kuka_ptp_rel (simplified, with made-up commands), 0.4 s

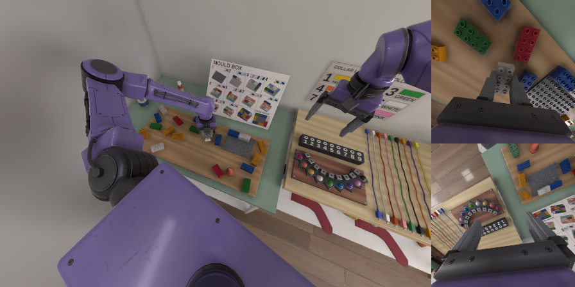R joints 135 10 49 78 114 93 -163, 537 -55 355, 0 0 -100, 0 100 0, 94. L joints 114 68 36 112 -75 -68 -78, 425 350 58, 0 0 -100, 68 -73 0, 31. Torso joints 763. Base. Head 38 59. Camera 103 42 705, 40 31 -86, 61 -79 0

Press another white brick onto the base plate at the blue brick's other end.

R: PTP_REL {A1 0.18, A2 -0.05, A3 0.06, A4 0.05, A5 0.02, A6 0.13, A7 0.04}
L: PTP_REL {A1 -4.20, A2 -14.17, A3 5.73, A4 -5.65, A5 5.68, A6 1.90, A7 -8.45}
L: GRIP(0.1)
SET_torso({t1 -0.9})
